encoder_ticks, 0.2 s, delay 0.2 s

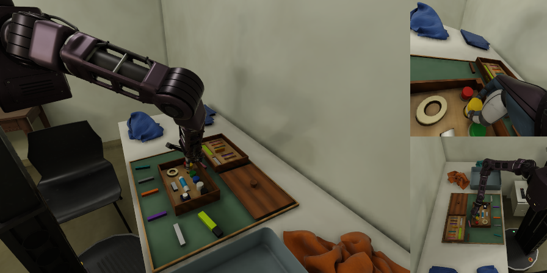R joints 61 58 -122 91 138 8 -42, 405 -228 61, -9 24 -97, 93 36 0, 13, tips 13 21 104, 12 55 106, 5 38 52, -8 35 47, -18 35 43. Torso joints 818. Base. Camera -45 -729 573, 64 59 -49, 66 -75 -3
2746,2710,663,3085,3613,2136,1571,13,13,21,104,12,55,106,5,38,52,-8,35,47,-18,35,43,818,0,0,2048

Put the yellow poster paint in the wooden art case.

2731,2709,680,3079,3602,2131,1579,0,14,35,101,15,41,101,5,38,52,-8,35,47,-18,34,43,818,0,0,2048
